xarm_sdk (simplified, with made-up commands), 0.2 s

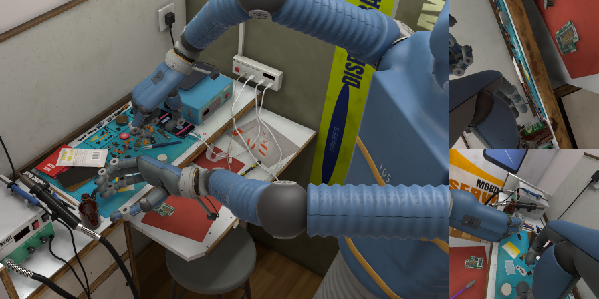R 640 -454 194, 0 0 -100, 96 30 0, 26, tips 29 39 176, 30 111 178, 11 70 120, -19 64 106. L 798 -249 136, 94 23 -26, -24 97 1, 72, tips 27 -26 198, 37 -123 200, 7 -124 200, -22 -124 194. Camera 729 769 1240, -18 -72 -67, -98 21 3
right.set_servo_cartesian([640.3, -453.9, 194.4, -179.9, 0.1, 107.2])
right.set_gripper_position(143)
right.move_thumb(28.9, 38.7, 176.0)
right.move_index(30.3, 110.8, 178.5)
right.move_middle(10.6, 70.1, 119.5)
right.move_ring(-18.6, 64.4, 106.5)
left.set_servo_cartesian([797.6, -249.5, 135.8, 178.8, 75.0, -167.1])
left.set_gripper_position(396)
left.move_thumb(26.9, -26.4, 198.2)
left.move_index(36.7, -123.4, 199.7)
left.move_middle(7.3, -124.3, 199.5)
left.move_ring(-21.8, -124.2, 193.7)

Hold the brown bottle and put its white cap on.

right.set_servo_cartesian([639.4, -455.5, 151.4, -180.1, 0.0, 107.3])
right.move_thumb(29.1, 38.7, 175.9)
right.move_index(30.2, 111.0, 178.7)
right.move_middle(10.6, 69.7, 119.7)
right.move_ring(-18.6, 64.7, 106.6)
left.set_servo_cartesian([823.8, -243.0, 121.7, 179.1, 75.0, -167.0])
left.set_gripper_position(349)
left.move_thumb(26.9, -29.4, 198.2)
left.move_index(36.7, -121.4, 199.7)
left.move_middle(7.3, -123.4, 199.5)
left.move_ring(-21.9, -121.8, 193.7)
